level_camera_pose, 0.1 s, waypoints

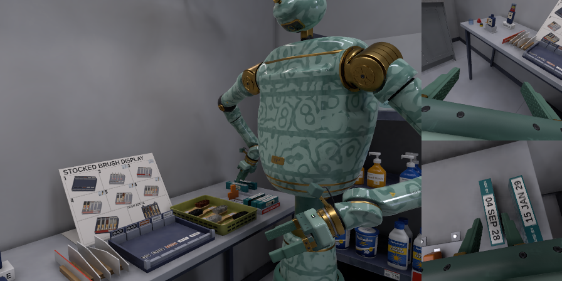R 149 450 1678, -38 86 35, 67 0 74, 35. L 131 335 675, -91 41 6, 10 8 99, 110. Base. Camera 1338, 0 14 99, 100 3 0
R537613669462586535567500574035 L533584419409541506510508599110 B500500500

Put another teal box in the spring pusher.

R534619672462586535568500574050
